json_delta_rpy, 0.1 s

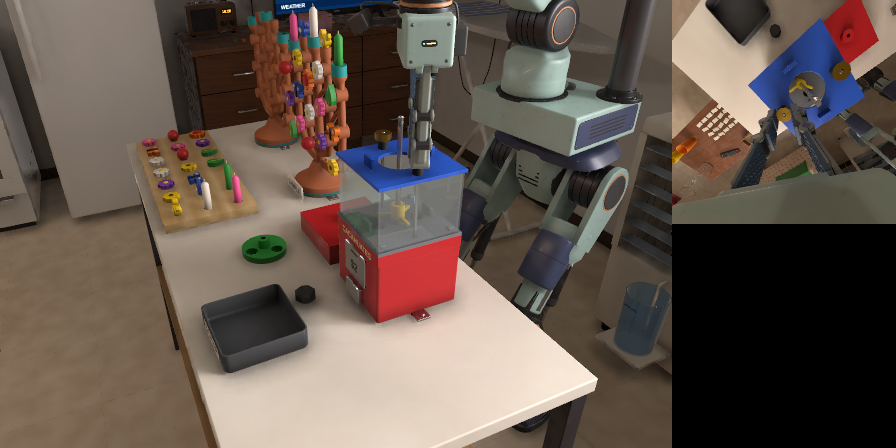R 551 230 274, 0 0 -100, -56 -83 0, 23. Base. Camera 1033 771 578, -46 -73 -51, -84 55 -3

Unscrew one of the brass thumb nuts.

{"arm": {"position": {"x": -0.3, "y": 0.0, "z": 0.3}, "rotation": {"roll": -0.6, "pitch": -0.2, "yaw": 11.2}, "grip": 0.09}}
